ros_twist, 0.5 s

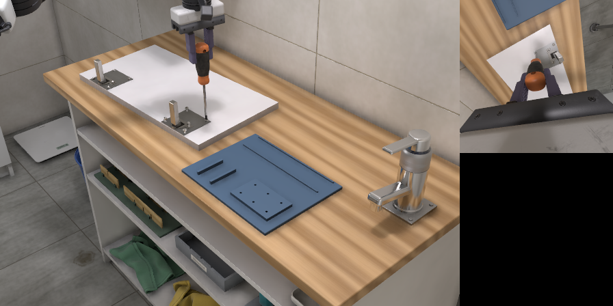R 829 244 196, 0 0 -100, -99 -17 0, 31. Camera 481 -944 778, 27 78 -57, 94 -35 -4

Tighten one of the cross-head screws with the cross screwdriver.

twist: {linear: {x: 0.009, y: -0.005, z: -0.001}, angular: {x: 0.01, y: -0.01, z: -2.16}}
gripper: {position: 0.022}
